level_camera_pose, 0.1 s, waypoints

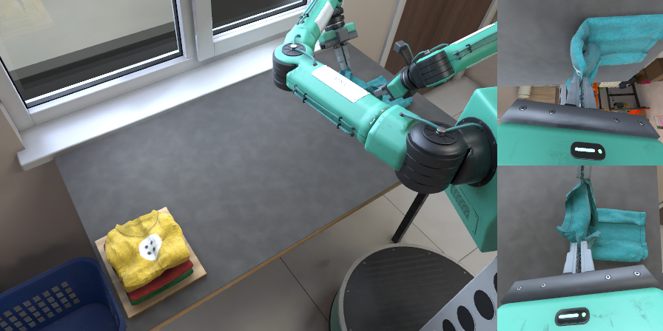R 407 777 943, -35 79 51, 70 -14 70, 5. L 323 776 1068, 35 78 -51, 91 -15 39, 4. Base. Camera 921, 1 77 64, 100 -2 0
R602694486465579551570486570005 L581694517535578449591485539004 B500500500

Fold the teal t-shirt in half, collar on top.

R606690488464576554581496559006 L585690519536576446585496552006
